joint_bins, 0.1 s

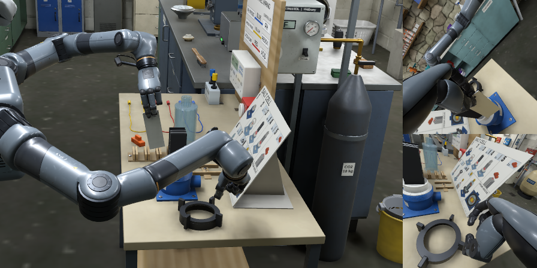R joints 45 63 -31 83 101 -69 -10, 640 -275 962, -21 30 -93, 82 57 0, 7, tips 17 30 107, 25 62 109, 6 44 75, -13 40 67. L joints 77 64 -52 111 118 -67 -43, 518 32 1104, 18 -9 -98, 23 97 -5, 0, tips 16 -40 123, 24 -53 125, 6 -53 124, -13 -42 57. Torso joints 629. Camera 24 -1535 1744, 36 84 -39, 93 -37 6

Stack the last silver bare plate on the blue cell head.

128 128 128 128 128 128 128 18 128 128 128 128 128 128 128 128 128 128 128 128 129 125 127 128 126 129 130 0 128 128 128 128 128 128 128 128 128 128 128 128 128
